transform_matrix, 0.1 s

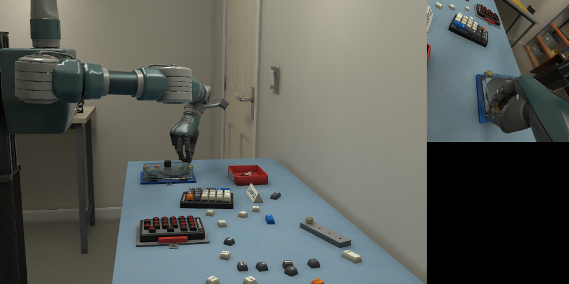R 442 153 904, 1 -1 -100, -56 -83 0, 6, tips 14 36 124, 24 56 125, 6 59 125, -10 42 56, -22 42 51. Base. Camera 296 -1285 1246, 15 97 -20, 99 -15 1
matrix: 0.829 -0.560 0.005 0.442 -0.560 -0.829 -0.008 0.153 0.009 0.003 -1.000 0.904; gripper: 0.006; thumb: 0.014 0.036 0.124; index: 0.024 0.056 0.125; middle: 0.006 0.059 0.125; ring: -0.010 0.042 0.056; little: -0.022 0.042 0.051
base: 0.000 0.000 0.000

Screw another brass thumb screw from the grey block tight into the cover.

matrix: 0.828 -0.560 0.005 0.442 -0.560 -0.828 -0.006 0.154 0.008 0.002 -1.000 0.904; gripper: 0.000; thumb: 0.015 0.039 0.123; index: 0.024 0.055 0.125; middle: 0.006 0.057 0.124; ring: -0.011 0.043 0.056; little: -0.021 0.041 0.051
